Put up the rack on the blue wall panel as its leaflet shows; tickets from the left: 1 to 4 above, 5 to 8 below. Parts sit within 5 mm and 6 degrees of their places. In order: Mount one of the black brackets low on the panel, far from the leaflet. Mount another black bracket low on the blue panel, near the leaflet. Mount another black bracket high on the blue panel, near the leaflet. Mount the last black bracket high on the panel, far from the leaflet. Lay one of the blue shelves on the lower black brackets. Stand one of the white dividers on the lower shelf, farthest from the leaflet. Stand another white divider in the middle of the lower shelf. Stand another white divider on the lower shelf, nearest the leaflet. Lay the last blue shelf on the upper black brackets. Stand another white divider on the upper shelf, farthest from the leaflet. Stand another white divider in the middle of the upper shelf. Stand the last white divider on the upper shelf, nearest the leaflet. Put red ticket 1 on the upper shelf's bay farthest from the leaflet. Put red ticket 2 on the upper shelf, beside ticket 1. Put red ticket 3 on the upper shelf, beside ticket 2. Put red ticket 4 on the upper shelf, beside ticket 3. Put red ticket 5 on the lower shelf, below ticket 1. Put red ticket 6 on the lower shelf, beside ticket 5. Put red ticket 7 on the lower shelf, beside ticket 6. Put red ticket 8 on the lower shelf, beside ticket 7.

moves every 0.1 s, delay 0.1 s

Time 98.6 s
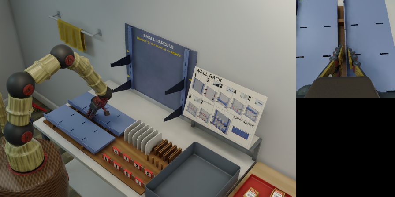C538 R415844655461585535566500575014e402700582

hold
hold
hold
hold
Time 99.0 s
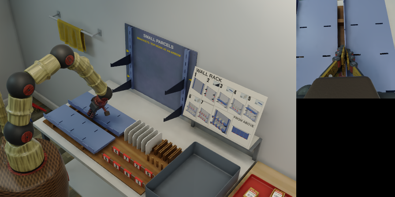C538 R415844655461585535566499575003e402700582

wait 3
R499491499
R499484499
R500476499
R500472499
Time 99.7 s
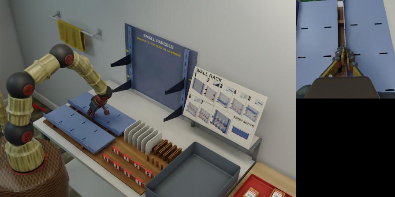C538 R414841654460585535566501575003e402698582

R501461499
R502453499
R509450500
R518455501502500499500
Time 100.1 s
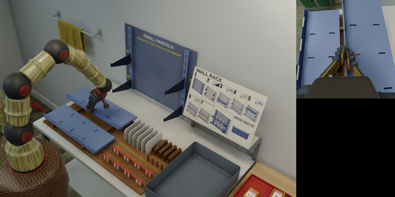C538 R415827654460585534566501575004e397690576

R533468502503500498500
R546483502
R552493502503500498500
R553496503503501498500
